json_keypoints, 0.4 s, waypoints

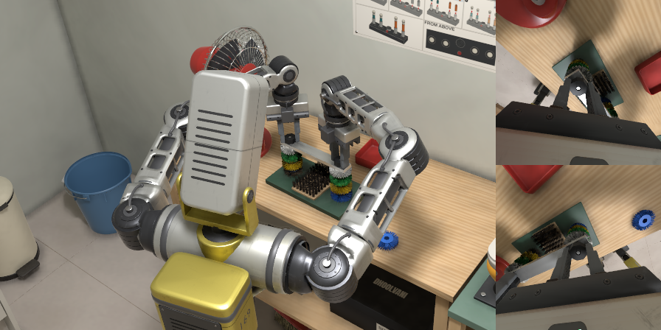R 517 -73 141, 0 0 -100, -55 -84 0, 29. L 572 88 140, 0 0 -100, 42 -91 0, 29. Base. Camera -787 -562 1247, 68 40 -62, 42 -90 -11
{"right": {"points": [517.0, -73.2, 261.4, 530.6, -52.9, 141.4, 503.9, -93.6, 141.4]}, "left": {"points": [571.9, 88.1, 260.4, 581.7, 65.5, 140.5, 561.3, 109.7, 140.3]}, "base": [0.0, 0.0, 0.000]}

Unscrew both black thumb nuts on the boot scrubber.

{"right": {"points": [517.0, -73.4, 261.4, 513.8, -63.9, 141.4, 520.7, -82.6, 141.4]}, "left": {"points": [571.9, 87.3, 260.3, 590.5, 83.5, 140.3, 552.5, 91.7, 140.4]}}
